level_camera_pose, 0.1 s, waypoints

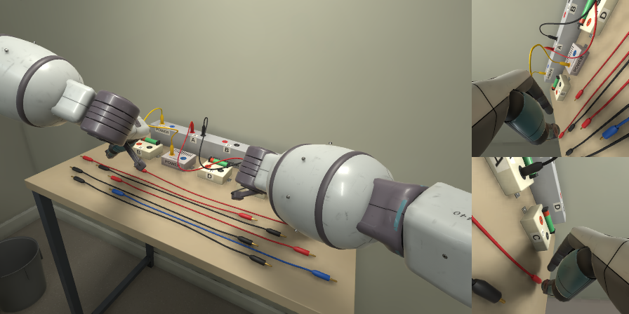R 261 441 524, 65 73 -23, 45 -12 88, 9, tips 22 37 153, 23 79 155, 8 54 93. L -286 363 650, -59 74 34, -37 13 -92, 11, tips 21 -35 154, 23 -80 155, 9 -54 93. Base. Camera 483, 5 48 88, 99 -11 0
R565610381565573477545488588009t500500500i500500500m500500500 L429591412441574534463513408011t500500500i500500500m500500500 B500500500

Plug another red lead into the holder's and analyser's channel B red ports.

Rt500499500 L430597414441574534463513408003t500496498i500505498m500500498
